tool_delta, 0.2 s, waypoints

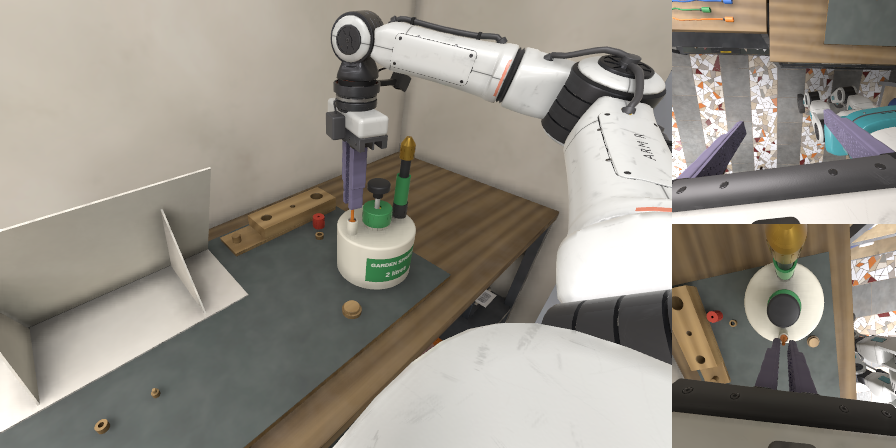R 31 306 516, 0 100 0, 38 0 -93, 13. L -337 133 -254, 0 100 0, 62 0 78, 128. Base. Head -51 35. Camera 505, 0 57 82, 100 0 0

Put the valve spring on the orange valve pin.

R372536517502505437515 L500499500 B500500500
